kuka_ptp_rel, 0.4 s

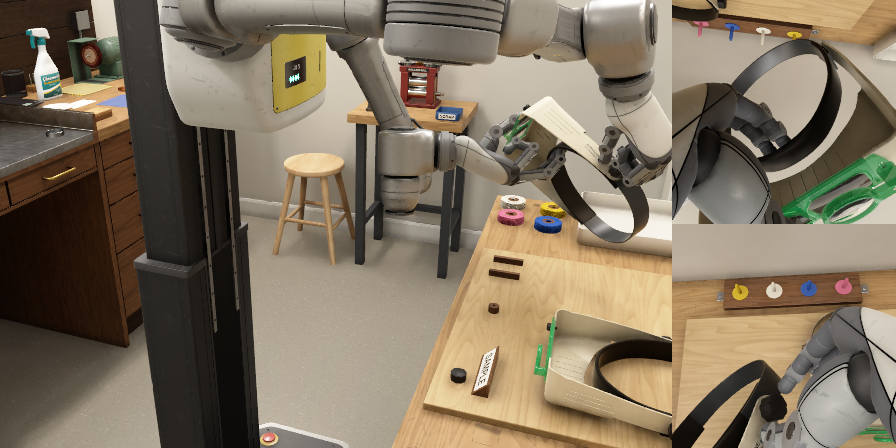R joints 85 48 -83 110 78 -60 118, 627 0 1148, -31 58 -76, 79 -28 -54, 17, tips 15 28 134, 16 74 135, 7 48 76, -11 44 70. L joints 22 18 -69 115 -66 -97 -61, 503 110 1151, 65 60 46, -73 34 59, 66, tips 12 -9 134, 26 -90 135, 7 -93 135, -11 -47 60. Torso joints 878. Base. Camera 571 -1009 1466, -33 85 -40, 93 36 0

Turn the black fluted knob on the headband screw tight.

R: PTP_REL {A1 -13.04, A2 5.90, A3 1.06, A4 2.90, A5 -29.72, A6 29.72, A7 -26.62}
R: GRIP(9.2)
R: SET_thumb({thumb_x 1.4, thumb_y 6.2, thumb_z 0.2})
R: SET_index({index_x 0.7, index_y -5.2, index_z 0.3})
R: SET_middle({middle_x 0.1, middle_y 0.1, middle_z 2.4})
R: SET_ring({ring_x 0.0, ring_y -0.1, ring_z 1.0})
L: PTP_REL {A1 -0.05, A2 0.06, A3 0.00, A4 -0.14, A5 0.02, A6 0.09, A7 0.21}
L: GRIP(51.5)
SET_torso({t1 1.0})
